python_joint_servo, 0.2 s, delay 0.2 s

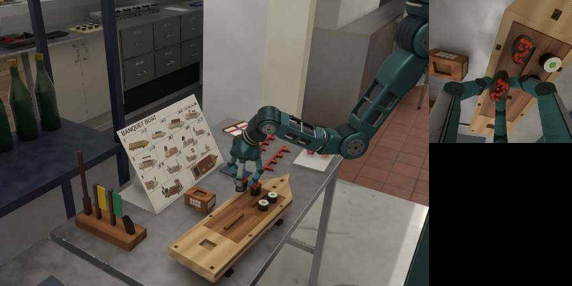R joints -39 19 95 -27 -86 -128, 456 256 132, -1 12 -99, -96 27 4, 30, tips 0 -24 153, 20 12 152, -20 12 152. Torso joints 766. Base. Camera -26 1218 831, 46 -76 -46, -85 -53 2
arm.servo_j([-0.674, 0.328, 1.664, -0.463, -1.502, -2.236])
arm.gripper.move(0.030)
arm.move_thumb(0.000, -0.024, 0.153)
arm.move_index(0.020, 0.012, 0.152)
arm.move_middle(-0.020, 0.012, 0.152)
torso.move(0.766)
base.move(0.000, 0.000, 0.000)

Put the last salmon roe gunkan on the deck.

arm.servo_j([-0.745, 0.315, 1.648, -0.496, -1.469, -2.381])
arm.gripper.move(0.015)
arm.move_thumb(0.000, -0.018, 0.151)
arm.move_index(0.017, 0.007, 0.150)
arm.move_middle(-0.016, 0.008, 0.150)
